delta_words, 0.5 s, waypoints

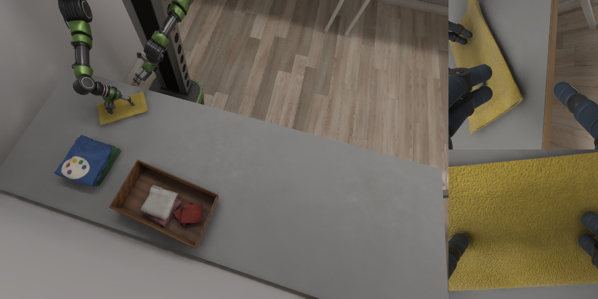R -575 1034 628, 0 100 -1, -94 -1 -35, 108, tips 0 -63 146, 12 63 147, -12 62 147. L -469 989 776, -65 67 -36, 22 62 75, 59, tips 0 39 145, 12 -38 147, -12 -38 147. Base. Camera 1835, 1 94 34, 100 -1 0

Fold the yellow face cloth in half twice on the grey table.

R right 8 down 2 away 28 ccw 36 close 1t500500500i500498500m500500499 L right 0 open 1t500500500i500500500m500500500 B500500500
